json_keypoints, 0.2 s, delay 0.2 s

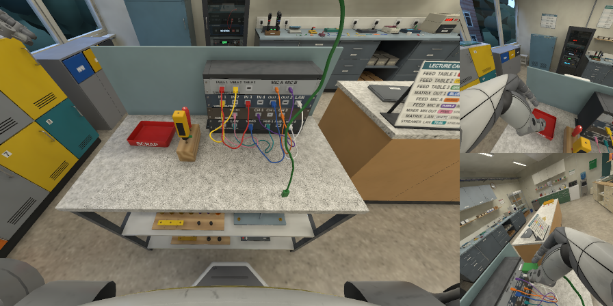R 473 -159 1416, 82 0 -57, -1 -100 0, 8, tips 15 30 135, 18 61 136, 7 48 68, -11 47 60. L 522 425 1342, 37 -53 -76, -82 -57 0, 17, tips 15 -27 134, 16 -74 136, 7 -47 80, -11 -43 71. Base. Head 0 48. Camera 132 2 1412, 67 0 -74, 0 -100 0
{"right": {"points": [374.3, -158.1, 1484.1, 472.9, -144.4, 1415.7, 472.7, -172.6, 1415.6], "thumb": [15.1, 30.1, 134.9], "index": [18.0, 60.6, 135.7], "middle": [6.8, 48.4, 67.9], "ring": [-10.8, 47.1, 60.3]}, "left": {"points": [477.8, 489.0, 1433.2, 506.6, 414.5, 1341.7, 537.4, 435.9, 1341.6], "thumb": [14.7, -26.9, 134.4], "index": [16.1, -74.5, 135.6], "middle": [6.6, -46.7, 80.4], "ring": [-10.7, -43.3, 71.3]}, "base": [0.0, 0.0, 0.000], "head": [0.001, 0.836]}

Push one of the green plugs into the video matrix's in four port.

{"right": {"points": [374.4, -158.3, 1484.2, 472.9, -148.4, 1415.7, 472.8, -168.8, 1415.6], "thumb": [17.1, 48.1, 129.9], "index": [19.9, 44.3, 129.4], "middle": [6.7, 49.0, 67.0], "ring": [-10.7, 46.8, 59.6]}, "left": {"points": [477.9, 488.9, 1433.3, 506.5, 414.4, 1341.7, 537.5, 435.9, 1341.6], "thumb": [14.5, -26.3, 134.3], "index": [15.6, -74.6, 135.8], "middle": [6.5, -46.7, 80.5], "ring": [-10.7, -43.3, 71.5]}, "base": [0.0, -0.1, 0.000], "head": [0.001, 0.833]}
